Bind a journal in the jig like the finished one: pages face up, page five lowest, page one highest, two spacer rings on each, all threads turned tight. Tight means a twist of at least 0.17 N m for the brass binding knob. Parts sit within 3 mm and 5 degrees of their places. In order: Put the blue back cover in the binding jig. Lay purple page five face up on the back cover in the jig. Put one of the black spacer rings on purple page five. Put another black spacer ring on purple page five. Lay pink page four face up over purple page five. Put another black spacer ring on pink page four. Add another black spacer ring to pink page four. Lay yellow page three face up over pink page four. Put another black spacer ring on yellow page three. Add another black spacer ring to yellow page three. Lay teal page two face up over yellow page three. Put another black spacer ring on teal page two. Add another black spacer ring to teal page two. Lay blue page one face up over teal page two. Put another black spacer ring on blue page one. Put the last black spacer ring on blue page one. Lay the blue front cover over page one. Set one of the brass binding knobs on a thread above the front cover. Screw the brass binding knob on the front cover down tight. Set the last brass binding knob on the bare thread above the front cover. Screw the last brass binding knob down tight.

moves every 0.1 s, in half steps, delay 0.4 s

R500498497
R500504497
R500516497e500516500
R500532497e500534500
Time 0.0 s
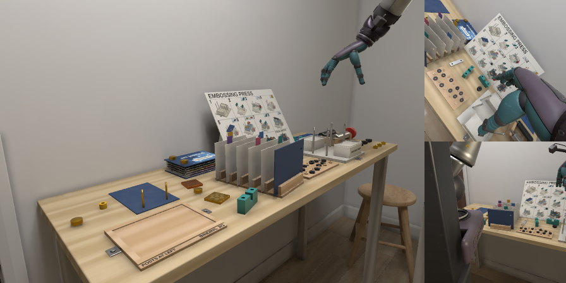C513 R611503489500600500409500542096t515488623i521606624m504606625r487607622l472604602e626417400

R500550497e500550500
R500562497e500556503
R500560497e500556503
R501558498e502554501
R501552498e500554500
R501552498e500554500
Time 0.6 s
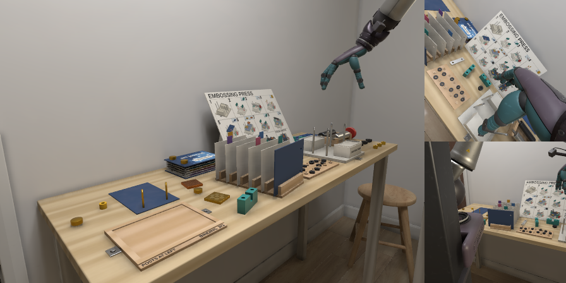C513 R611508489500600500409500542096t515488623i521606624m504606625r487607622l472604602e627421401

R500550497e500554500
R498548499e500552497
R500538497e499550494
hold
R500508497
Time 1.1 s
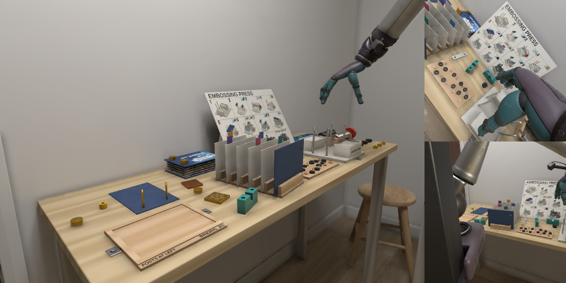C513 R611521489500600500409500542096t515488623i521606624m504606625r487607622l472604602e627433401

hold
hold
hold
Ri499500500m500495500r500499500
Ri497500500m500471496r500482501l500495503
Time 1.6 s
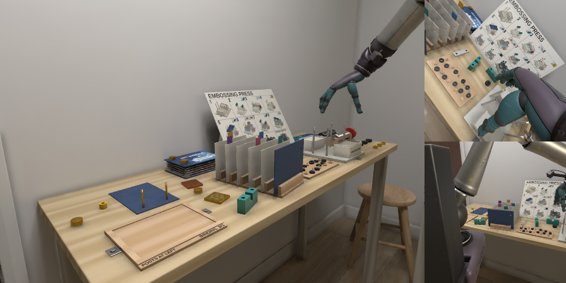C513 R611528489500600500409500542096t515488623i521606624m504606625r487607622l472604602e627441400

Ri495500500m501447477r501452490l503467506
Rm502449460r502439461l507440489
Ri497500500m502471457r502459450l507445459
Rm501491473r501485464l502474455
Rm500499490r501498482l501496474
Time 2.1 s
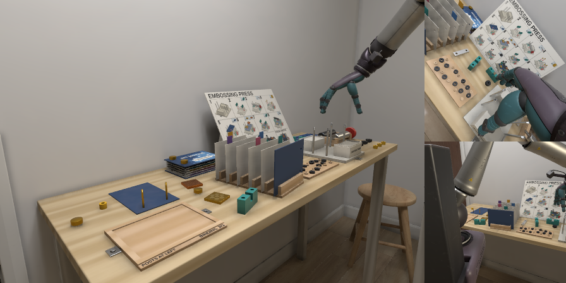C513 R611528489500600500409500542096t515488623i520606624m504595625r487601622l472603603e627441400

Rm500500497l500501491
R497498498r500500495l501500496
R480498490500496500500r500500498
R456496478498492499500
R423494465497486498500
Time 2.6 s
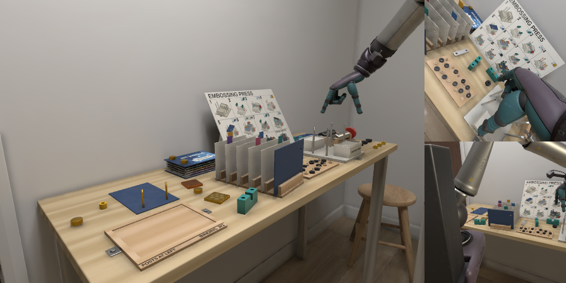C513 R611528489500600500409500542072t515488623i515605624m506544576r490540571l478539564e627441400

R396492454497480495500
R379492446497474495500
R374492444495472496500
R373492441495470496500
R373492441494470495500
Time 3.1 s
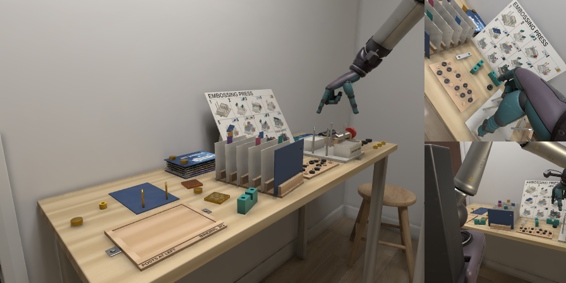C513 R605528486501600499408501539072t515488623i515605624m506544575r490540566l479539560e625440399

R373494439497470495500
R371496437497470495500
R374496434498470496500
R375496433498470496500
R377498429498470496500
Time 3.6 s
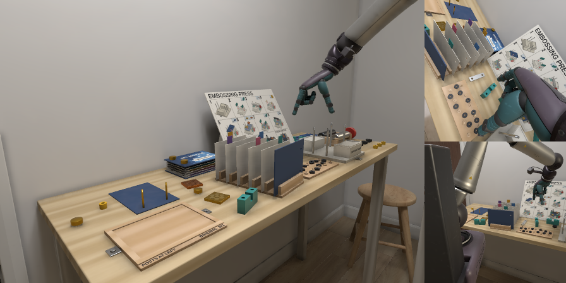C513 R579526475505600496402505520072t515488623i515605624m506544575r490540566l479539560e617438395

R377498429501470496500
R379496428502470497500
R380496426504468498500
R380496426504468498500
R380496426505468497500
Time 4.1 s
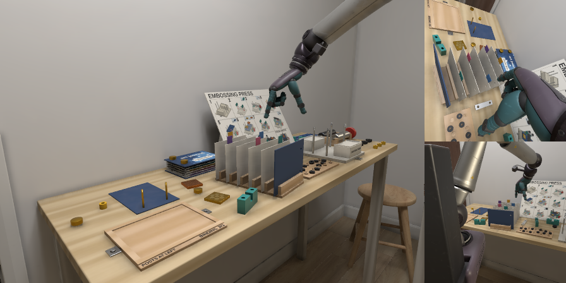C513 R552526461509599496400509498072t515488623i515605624m506544575r490540566l479539560e609438394

R380500426504468498500
R381508428503468500500
R383518429502470501500
R385526430499472502500
R386534431496474505500
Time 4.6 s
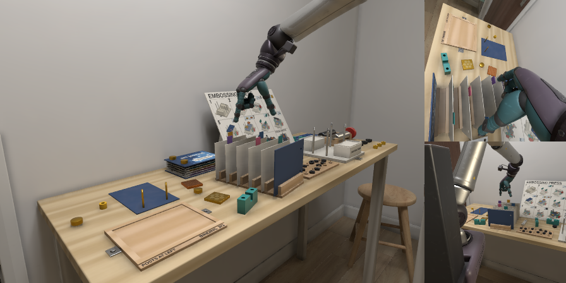C513 R526525447513599501404513475072t515488623i515605624m506544575r490540566l479539560e600440394

R387542434495476506500
R388548435495478506500
R390552437495478509500
R392556436495478509500
R394560437494478511500
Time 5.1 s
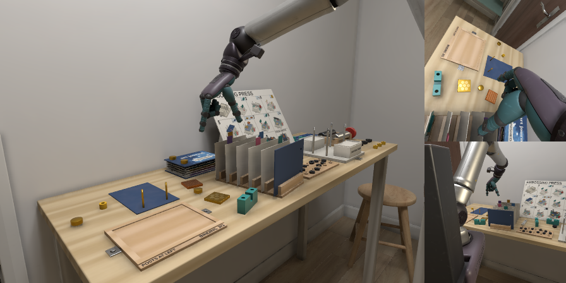C513 R501529432512599504412513455072t515488623i515605624m506544575r490540566l479539560e586446398

R396562439493480509500
R403564442493482509500
R422558454495486509500
R446550468498488506500
R471532482499494504500
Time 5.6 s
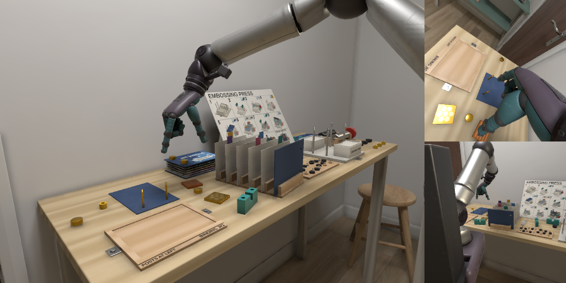C513 R477541419507600502420506441072t515488623i515605624m506544575r490540566l479539560e570460402

hold
hold
hold
hold
hold
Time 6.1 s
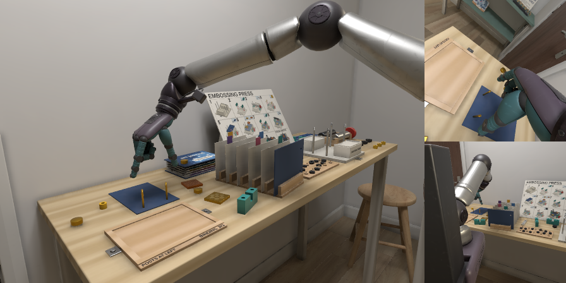C513 R461552410502600499426501432072t515488623i515605624m506544575r490540566l479539560e558474403

hold
hold
R504498501
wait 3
R502520504
R499544507
R499566507
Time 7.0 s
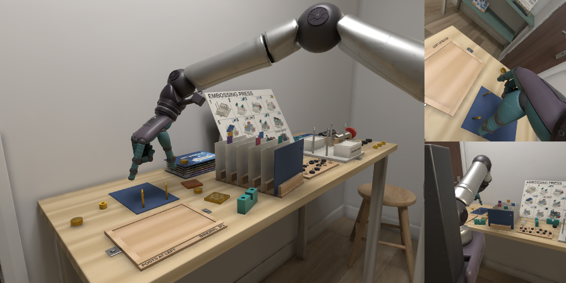C513 R461553409501600499426500432072t515488623i515605624m506544575r490540566l479539560e557474403

R499570507
R500560503
R502548501
R503538500
R503532500
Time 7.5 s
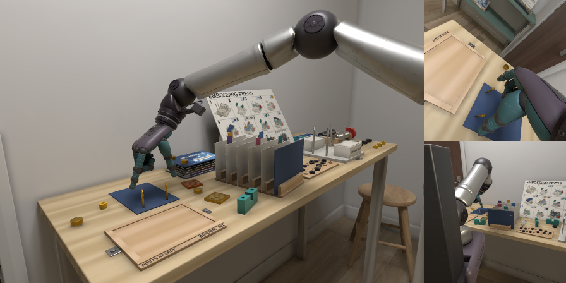C513 R461560410502600498426500432072t515488623i515605624m506544575r490540566l479539560e556478404

R503522500
hold
hold
hold
Rt500505501i500491501
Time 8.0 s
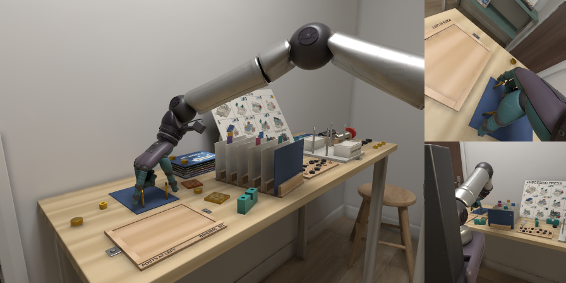C513 R461571411502600498426500432072t515488623i515605624m506544575r490540566l479539560e554484406

Rt500512501i500484501
Rt500514501i500487501
Rt500511500
Rt500504501i500494501m500500499l500500499
Rt500507500i500490500m500500497r500501498l500500498
Rt500511501i501486500r500500497l501500497
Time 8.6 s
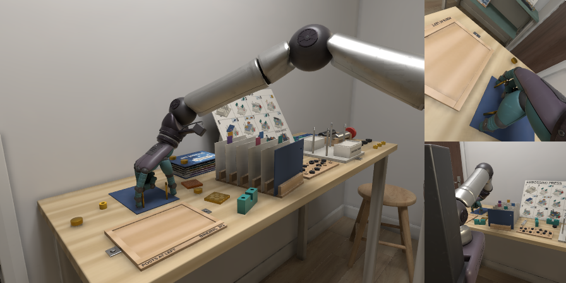C513 R461571411501600499426500432056t515497624i515592625m506544575r490540566l479539560e554484406

Rm500500497r500500497
Rt500512500m500500497r500500497l501500497
Rm500500497r500500497
Rm500500497r500500497l500500498
Rt501511500m500500497r500500497l500500498
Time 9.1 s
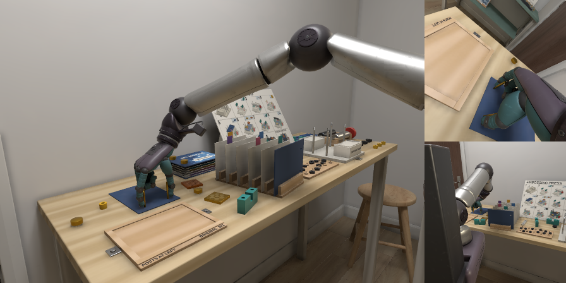C513 R461571411501600499426500432047t515503625i515587626m506544572r490540564l479539558e554484406

Rt501510500m500500497l500500498
Rt500505500i500494500m500500499r500500499l500500499
Rt499500500i500501500m500500502r500500502l500500501
Rt500498500i500502500r500500502
Rt500496500i500504500
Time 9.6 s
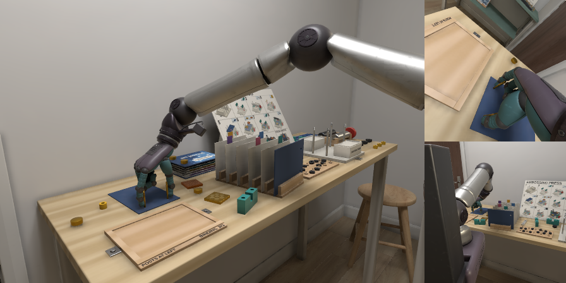C513 R461571411501600498426500432047t515504625i515587626m506544567r490540559l479539554e554484406

Rt500495500i500507500m500500502r500500502l501500502
Rt500497500m500500504r500500503l500500502
Rm500500504r500501504
Rm500500504l500500502
hold
Rr499500501l500500502
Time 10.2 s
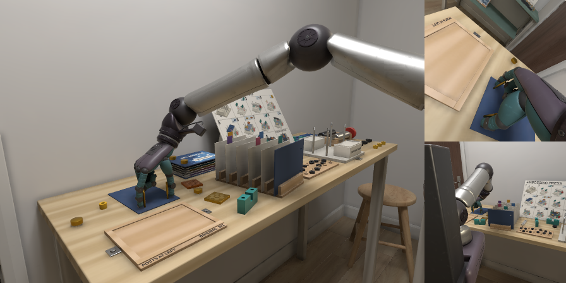C513 R461571411501600498426500432054t515499624i515592626m506544569r491539561l479539555e554484406

Rl500500502
Rr500500501
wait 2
R503498500500498500500
R503498500500496500500
hold
R501498498
hold
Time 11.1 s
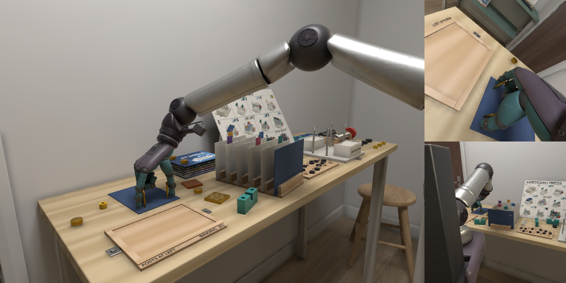C513 R461571411501600499426500432057t515498624i515596626m506544574r490540566l478539560e554484406

hold
hold
R503498500t501505500i500496500
hold
Rt500505500i500496500
Rt500501500i499500500
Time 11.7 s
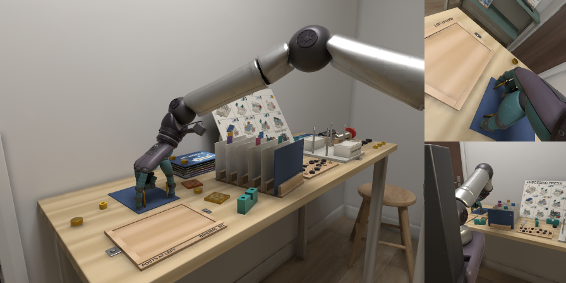C513 R461571411502600499427500431057t515498624i515596626m506544574r490540566l478539560e554485406

Rt500505500i500496500r500500499l500500499
Rt500510500i500492500m500500497r500500497l501500498
Rt500512500i501489500l501500497
Rm500500497r500500497
Rm500500497r500500497l501500497
Rt500508500i500493500m500500497r500500497
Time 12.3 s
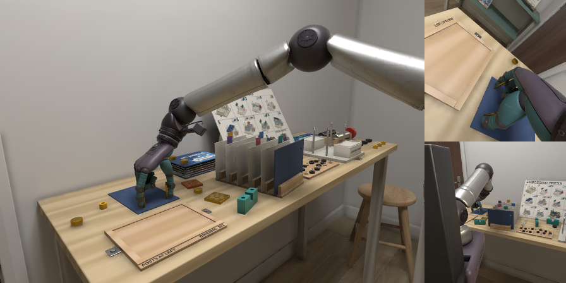C513 R461571411502600499427500431047t515505624i515590626m506544574r490540566l478539559e554484406

Rt501506500i500495500m500500497r500500497l500500498
Rt501504500i500496500m500500497r499501498l500501499
Rt500503500i500497500m500500499
Ri500497500m500500501r500501501l500501501
Rt500502500i500498500m500500503r500500502l500500502
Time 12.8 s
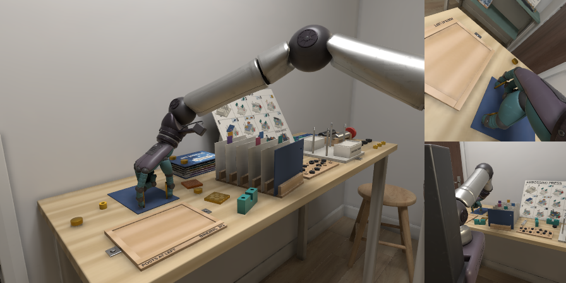C513 R461571411502600499427500431046t515506624i515589625m506544568r491540561l480539555e554484406

Rt500501500i500499500m500500501r500500501l500500501
Rt500501500i500499500m500500498r500500499l500500499
Rt500498500i500502500m500500498
Rt500496500i500504500
Rt500492500i500506500m500500502r500500501l501500501
Rt500494500i500504500m500500504r500500502l501499503
Rt500497500m500500505r500501503l501498503
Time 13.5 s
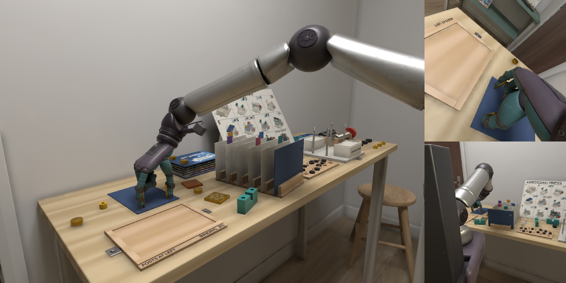C513 R461571411502600499427500431047t515505624i515590625m506544568r490541561l478540555e554484406

Rm500500505r500500503l500499503
hold
Rr500500502
Ri500499500r500500502l500500501
Rl500500501
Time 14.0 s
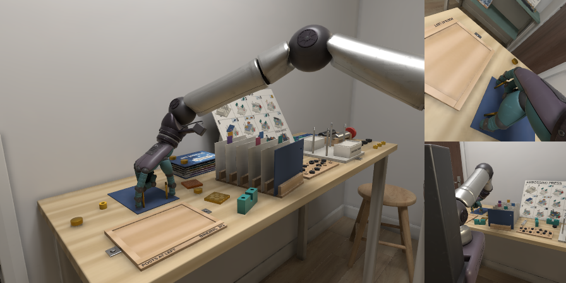C513 R461571411502600499427500431058t515497624i515596625m506544571r490541562l479539557e554484406

Rr500499501
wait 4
R502498501
hold
hold
hold
Rt500506500i500494500
hold
Rt500505500i500495500
Rt500504500i500495500
Rt500502500i500499500
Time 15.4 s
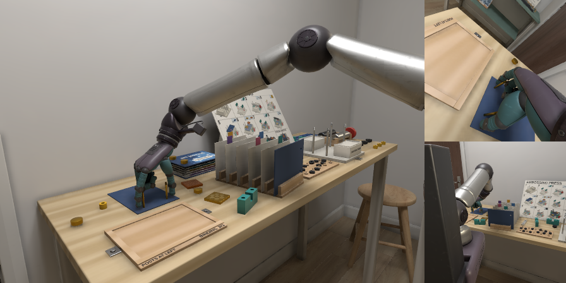C513 R461571411502600499427500431057t515497624i515595625m506544574r490540566l478539559e554485406

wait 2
Rt499505500i500494500
Rt500507500i501491500m500500497r500500497l501501498
R501496498503500502500
R502490497508500506500t500508500i500491500m500500497r500500497l501500497
R502484497510500510500m500500497r500500497l500500498
R505480497513500513500m500500497l500500498
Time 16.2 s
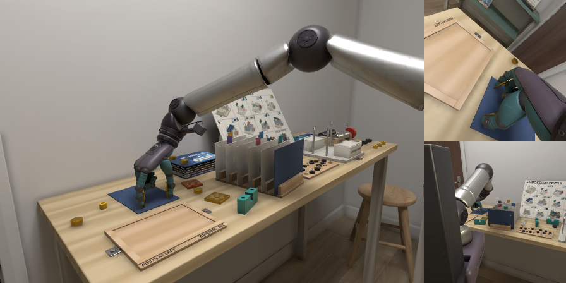C513 R461571411502600499427500431047t515504624i515589625m506544574r490540566l479539559e554485406

R505474497513500513500m500500497r500500497l500501498
R505464497513500513500
R505454494510504510500t501508501m500500498r499501498l500501498
R503444487506512505500
R500450480503520502500
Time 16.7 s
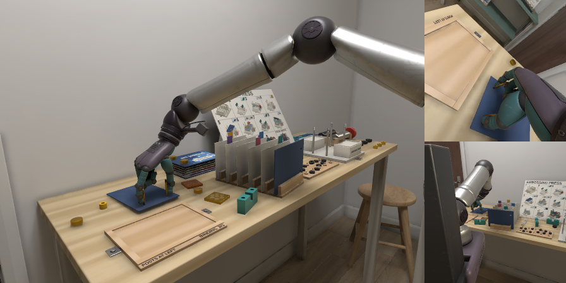C513 R461569411496600504427500431046t515504624i515588625m506544568r491540561l479540555e556480406

R501466473502528501500t500508500r500502499
R501486470500532500500e500460457
R500494467500534500500
R500498467500534500500
R500498467500534500500
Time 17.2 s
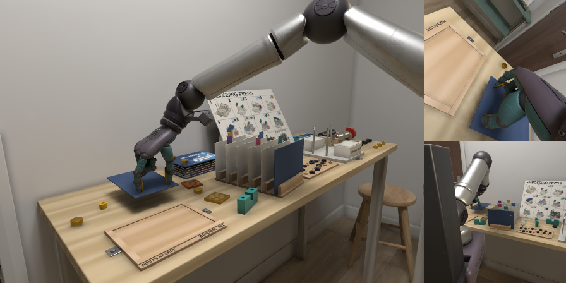C513 R461559408492599511421500439046t515504625i515588625m506544566r490541558l478541553e561468401

R500498467500534500500
R500498467500534500500
R500500467500534500500
R500498467502534501500
R500500467502534501500
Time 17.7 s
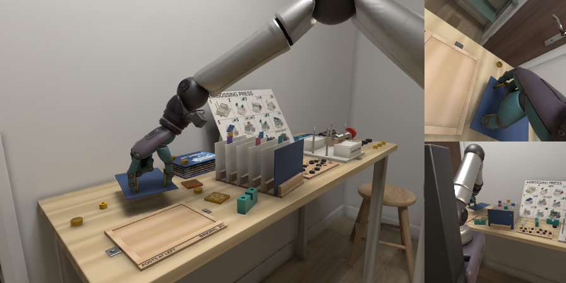C513 R460559402495599512409500458046t515504624i515588625m506544566r490542558l478541553e561462394

R502498466502534501500
R500498467500534500500
R500498467500534500500
R500498467500534500500
R500498467500536500500
